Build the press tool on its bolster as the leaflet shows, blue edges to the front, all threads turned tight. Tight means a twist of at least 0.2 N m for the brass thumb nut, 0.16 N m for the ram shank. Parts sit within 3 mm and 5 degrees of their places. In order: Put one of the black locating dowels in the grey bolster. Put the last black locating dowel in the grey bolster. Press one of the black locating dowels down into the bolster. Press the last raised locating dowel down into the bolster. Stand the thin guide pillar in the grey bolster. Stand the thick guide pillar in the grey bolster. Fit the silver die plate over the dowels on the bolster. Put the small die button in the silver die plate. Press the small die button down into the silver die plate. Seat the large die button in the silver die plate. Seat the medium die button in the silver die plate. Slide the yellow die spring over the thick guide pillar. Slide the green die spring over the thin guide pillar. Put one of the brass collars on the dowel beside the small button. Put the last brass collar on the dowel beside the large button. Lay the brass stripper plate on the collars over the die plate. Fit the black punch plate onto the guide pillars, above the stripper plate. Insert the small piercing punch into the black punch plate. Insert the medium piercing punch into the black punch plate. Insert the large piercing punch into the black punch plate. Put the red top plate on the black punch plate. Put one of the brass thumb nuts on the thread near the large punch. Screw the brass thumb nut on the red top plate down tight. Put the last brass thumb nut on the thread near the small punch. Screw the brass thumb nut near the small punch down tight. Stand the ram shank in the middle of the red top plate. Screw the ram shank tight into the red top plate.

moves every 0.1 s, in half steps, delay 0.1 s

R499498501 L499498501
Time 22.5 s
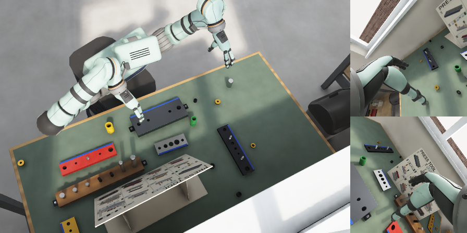C562 R473745383500600500568500427080t513490603i518589604m503590605e402738366 L554725432500600500432500573081t513510603i518411604m503410605e552731502

hold
R499498501 L499498501
R499498501e500498497 Le506498500
Re497494497
Re494492498 L497498503e507494504
R499500501e496492496 Le507494504
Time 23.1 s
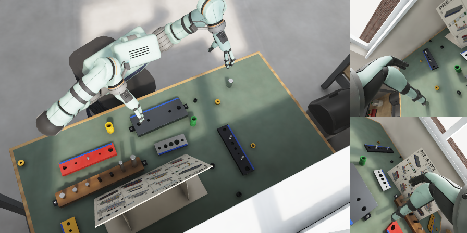C562 R474745383500600500568500427080t513490603i518589604m503590605e401737366 L554725432500600500432500573081t513510603i518411604m503410605e553730503

Re494488498 Le507490507
Re491486498 Le507488507
Re490482499 Le508486509
Re490480499 L499500501e506484511
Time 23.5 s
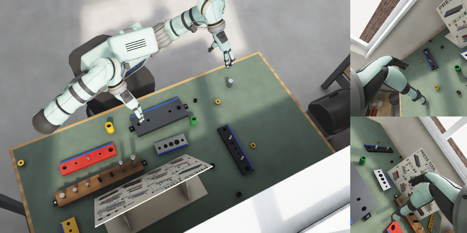C562 R474745383500600500568500427080t513490603i518589604m503590605e399734366 L554725432500600500432500573081t513510603i518411604m503410605e554727505

Re489480501 Le506482511
R500500500e489478501 Le505480512
R500500500e487474502 Le505478512
Re487472502 Le504476514
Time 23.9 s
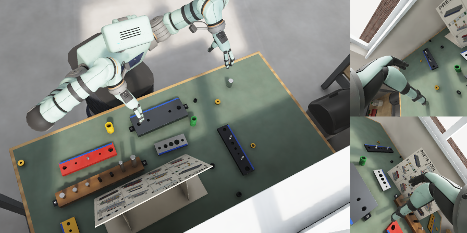C562 R474745383500600500568500427080t513490603i518589604m503590605e396729367 L554725432500600500432500573081t513510603i518411604m503410605e554723509

Re487472502 Le504476514
Re487470502 Le502476513
Re489470504 Le501474514
Re489470504 Le499474513
